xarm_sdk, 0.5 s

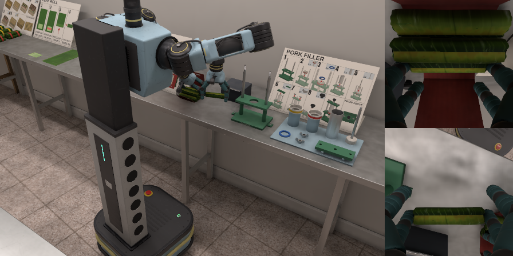R 370 -144 876, -1 0 -100, -50 87 0, 93, tips 19 -55 131, 19 55 131, -19 54 131, -19 -55 131. L 440 53 831, 63 11 -77, -17 99 0, 87, tips 19 51 131, 19 -52 131, -19 -43 131, -19 43 131. Base. Camera -738 -1045 1639, 61 57 -55, 69 -73 0
right.set_servo_cartesian([369.6, -144.4, 875.9, 179.8, -0.4, -150.1])
right.set_gripper_position(711)
right.move_thumb(18.6, -54.7, 131.3)
right.move_index(18.6, 54.9, 131.2)
right.move_middle(-18.6, 54.4, 131.3)
right.move_ring(-18.6, -55.0, 131.1)
left.set_servo_cartesian([439.6, 52.6, 831.4, -179.9, 39.7, -170.3])
left.set_gripper_position(663)
left.move_thumb(18.6, 50.8, 130.8)
left.move_index(18.6, -52.5, 130.9)
left.move_middle(-18.6, -42.8, 131.1)
left.move_ring(-18.6, 43.0, 131.1)
base.move(0.0, 0.0, 0.0)

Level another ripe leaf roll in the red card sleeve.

right.set_servo_cartesian([369.6, -144.6, 876.0, 179.8, -0.3, -150.1])
right.set_gripper_position(707)
right.move_thumb(18.6, -54.2, 131.2)
right.move_index(18.6, 55.3, 130.9)
right.move_middle(-18.6, 51.8, 131.3)
right.move_ring(-18.6, -51.5, 131.4)
left.set_servo_cartesian([446.9, 54.8, 837.1, -180.0, 30.3, -170.5])
left.set_gripper_position(558)
left.move_thumb(18.6, 49.5, 130.9)
left.move_index(18.6, -50.5, 130.9)
left.move_middle(-18.6, -43.6, 131.1)
left.move_ring(-18.6, 44.3, 131.1)
base.move(-0.1, 0.1, 0.0)
